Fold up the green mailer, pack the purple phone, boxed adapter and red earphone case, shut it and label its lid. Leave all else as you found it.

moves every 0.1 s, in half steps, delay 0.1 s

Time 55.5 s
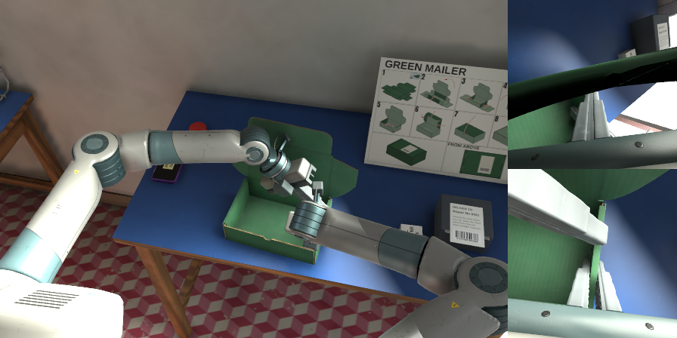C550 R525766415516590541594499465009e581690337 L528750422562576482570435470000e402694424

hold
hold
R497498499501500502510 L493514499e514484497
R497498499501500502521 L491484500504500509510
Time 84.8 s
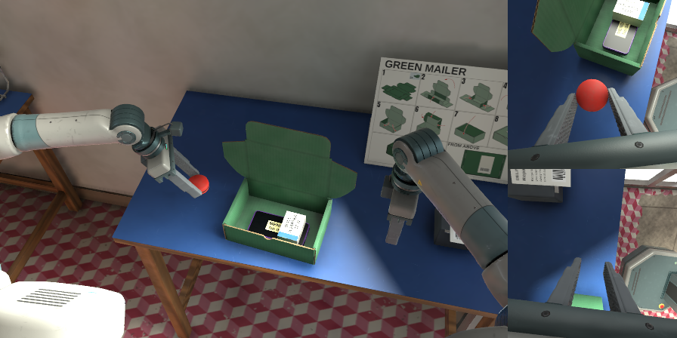C550 R562733396500600500466500406040e589676316 L448741441542591506511501401055e336676419

L574498473499582498500e591520531
L592496470499560498500e606514530
L609494464501534497500e613508527
L621494456e620498521
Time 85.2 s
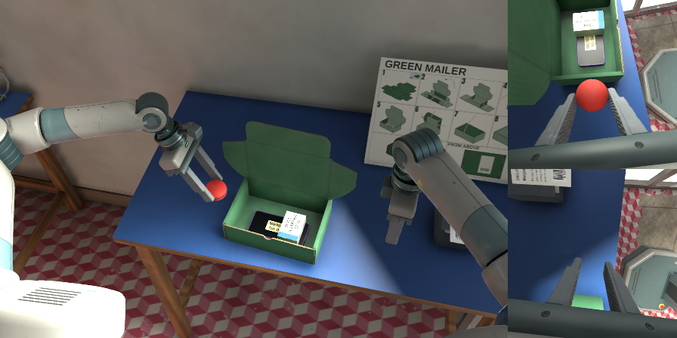C550 R562734396500600500466500406040e589675316 L461741436540591487469500405055e349678423

L626498454502504499500e619496515
L627510451e623500511
L609520458e610506506
L570516470
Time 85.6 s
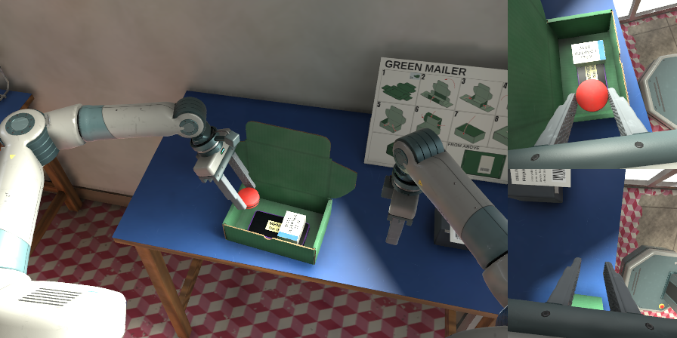C550 R562734396500600500466500406040e589675316 L484742428539591486466500406055e373678427

hold
hold
hold
hold
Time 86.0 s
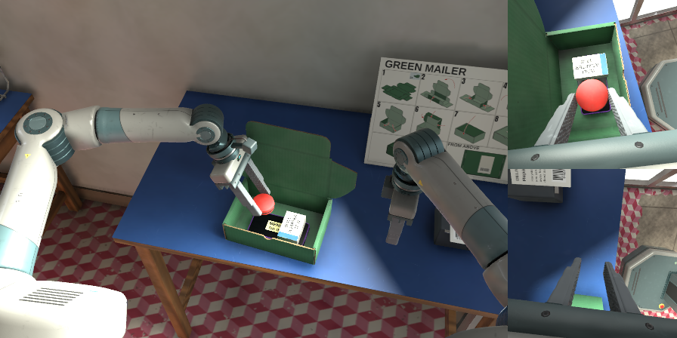C550 R562734396500600500466500406040e589675316 L488743427540591486466500406055e377678427

hold
hold
L498498501
hold
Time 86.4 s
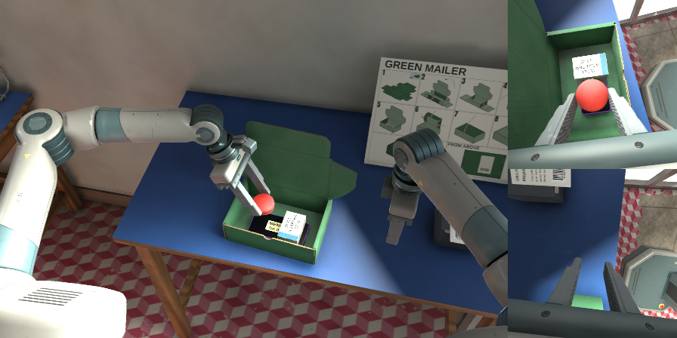C550 R562734396499600500466500406040e589675316 L488744427540591486466500406055e377678427

hold
hold
L497536499
L497572499
R497498499 L497598499
